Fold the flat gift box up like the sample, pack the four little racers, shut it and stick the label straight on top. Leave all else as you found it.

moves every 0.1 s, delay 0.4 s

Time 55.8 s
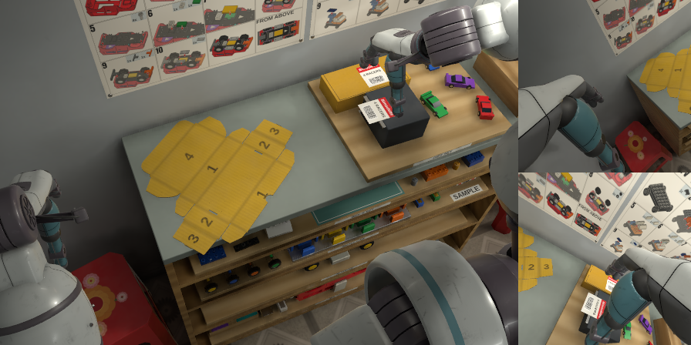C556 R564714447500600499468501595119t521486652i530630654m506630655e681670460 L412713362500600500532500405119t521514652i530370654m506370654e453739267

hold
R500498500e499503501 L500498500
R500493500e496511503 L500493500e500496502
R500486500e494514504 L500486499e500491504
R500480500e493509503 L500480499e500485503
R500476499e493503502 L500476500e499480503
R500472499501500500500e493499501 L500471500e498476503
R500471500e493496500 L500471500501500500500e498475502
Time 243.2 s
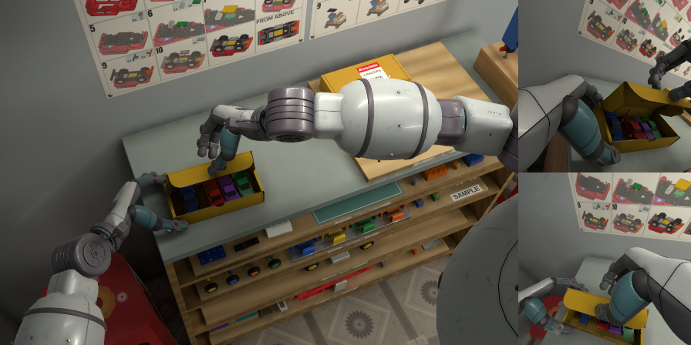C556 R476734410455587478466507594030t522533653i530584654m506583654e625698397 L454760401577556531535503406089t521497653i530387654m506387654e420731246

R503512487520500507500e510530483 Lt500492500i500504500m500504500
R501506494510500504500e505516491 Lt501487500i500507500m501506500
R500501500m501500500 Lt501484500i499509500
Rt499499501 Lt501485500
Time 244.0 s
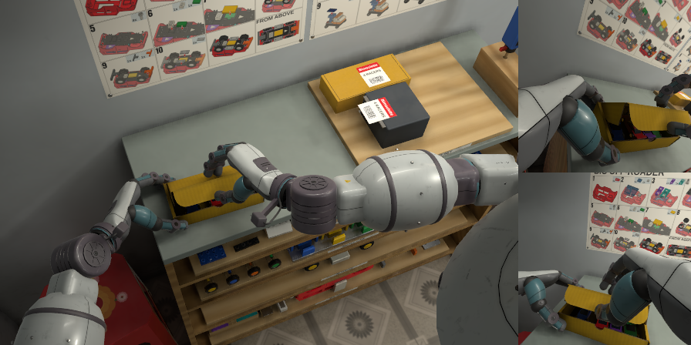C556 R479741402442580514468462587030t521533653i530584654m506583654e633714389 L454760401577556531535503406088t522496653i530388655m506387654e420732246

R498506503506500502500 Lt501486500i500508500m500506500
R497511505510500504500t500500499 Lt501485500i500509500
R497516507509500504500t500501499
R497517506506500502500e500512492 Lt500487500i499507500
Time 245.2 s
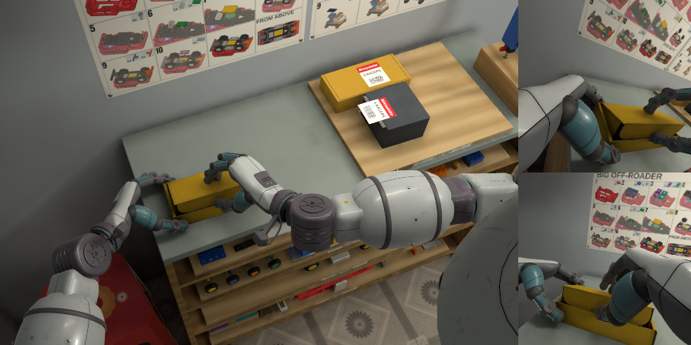C556 R478750403439576522470452582034t521530654i530584654m506586655e634721384 L454760401577556531535504407089t522496653i530387655m506387654e420731246

R503501493493500498500t500501499i500502500m500498499 Lt500501500i500499500m500499500
R504500491491500498500t500498500i500503501m500497499
R504501491491500497500t500496500e500491505 Lt500501500i500499500m500499500
R504503491490500496500t500497500i500501500m500494498e499490507 Li500498501m500498500
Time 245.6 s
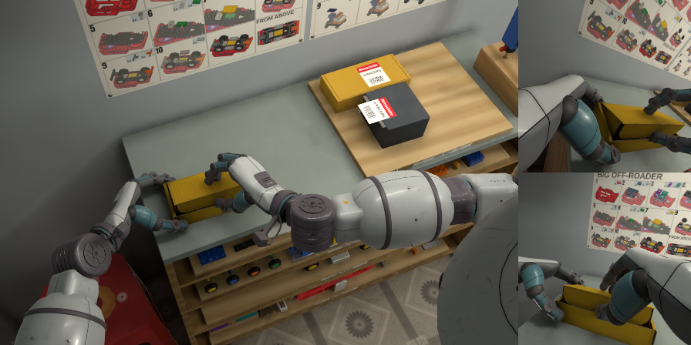C556 R479750402439576521469453582031t521533654i530582654m506587655e634721384 L454760401577556531536504407089t522496653i530387655m506387654e420731246

R503507491489500496500m500493498e498492506 L498500500t500502501i500496501m500496500
R501509494491500497500e498496503 L489499497t500505501i500495500m500494500
R500508498494500497500m500496499 L480495494t500506500
R500507499496500498500 L476495492t500503500
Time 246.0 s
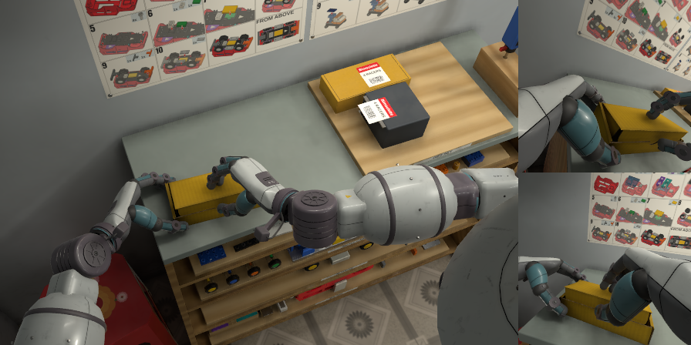C556 R480750399442580513468463587035t522531653i530585655m506589655e635719385 L454760401577556531535504406093t521499653i530386655m506386654e420731246

L478496492
Rm500497500 L487499495
hold
L500500501
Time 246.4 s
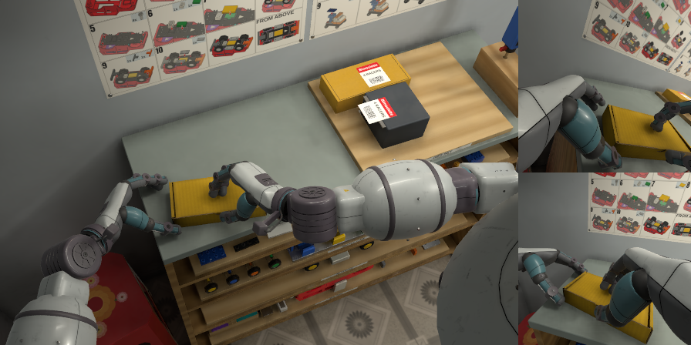C556 R481753397446584504467474591034t521531653i530585654m506585654e634717387 L449759399577556531535504407104t521504654i530381655m506380655e420730244

hold
Rm500497500
Rt500499500m500498500 Lt500501500i500499500
R500495499t500503500i500497500m500496500 L498494500t500498500i500502500m500504500
R500481499t500504500i500496500 L496485500t500494500i500506500m500507500
